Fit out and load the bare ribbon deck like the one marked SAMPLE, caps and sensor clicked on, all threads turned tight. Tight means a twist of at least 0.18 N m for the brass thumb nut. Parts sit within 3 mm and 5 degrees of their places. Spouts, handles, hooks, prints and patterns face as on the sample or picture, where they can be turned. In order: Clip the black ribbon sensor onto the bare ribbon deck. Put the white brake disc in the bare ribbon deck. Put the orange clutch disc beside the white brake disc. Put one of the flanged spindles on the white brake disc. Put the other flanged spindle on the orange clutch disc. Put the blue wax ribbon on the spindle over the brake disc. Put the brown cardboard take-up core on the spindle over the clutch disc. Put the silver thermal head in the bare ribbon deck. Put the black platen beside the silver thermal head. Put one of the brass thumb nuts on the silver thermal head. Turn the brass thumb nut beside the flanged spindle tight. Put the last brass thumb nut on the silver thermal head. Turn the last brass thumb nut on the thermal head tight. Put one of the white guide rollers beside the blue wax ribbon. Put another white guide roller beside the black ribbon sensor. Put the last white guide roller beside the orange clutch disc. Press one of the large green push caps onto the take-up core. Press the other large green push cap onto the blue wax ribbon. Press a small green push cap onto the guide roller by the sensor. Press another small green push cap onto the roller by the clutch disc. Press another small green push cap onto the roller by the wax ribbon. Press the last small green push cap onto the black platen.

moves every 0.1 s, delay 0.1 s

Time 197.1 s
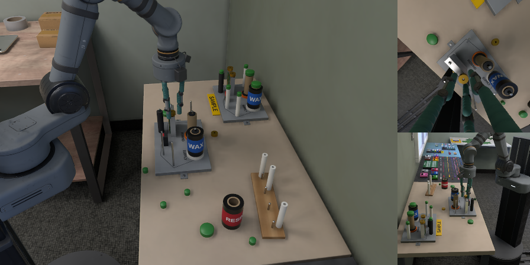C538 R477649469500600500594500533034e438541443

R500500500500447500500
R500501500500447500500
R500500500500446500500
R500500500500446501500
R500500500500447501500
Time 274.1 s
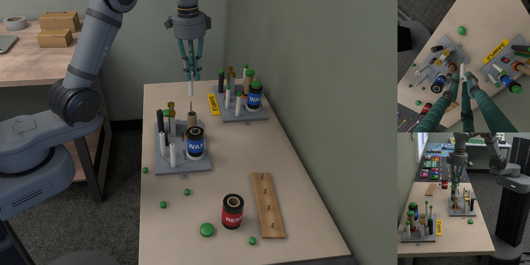C538 R495627487505600496497504600019e451548447

R500507499
hold
hold
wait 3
R500501500
R500503499
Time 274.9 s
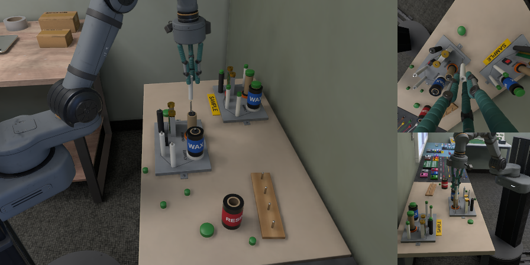C538 R495628487506600496496504600019e451548447

R500505499499500499500
R500505499
R500505500
R500505500
R500504499
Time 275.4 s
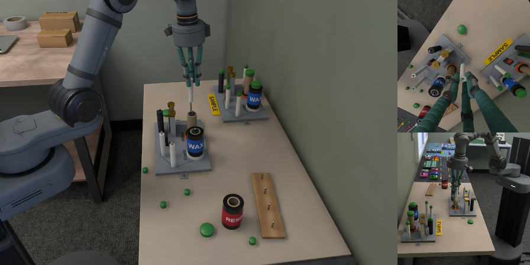C538 R495631486506600495497505600019e451548447

hold
R500500500
hold
hold
R500508500
R500517500
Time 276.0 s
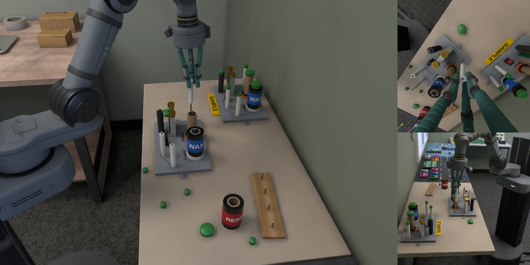C538 R495633486506600495497505600019e451548447

R500530501
R500538501
R500540500501500500500
R500536500
R500525500
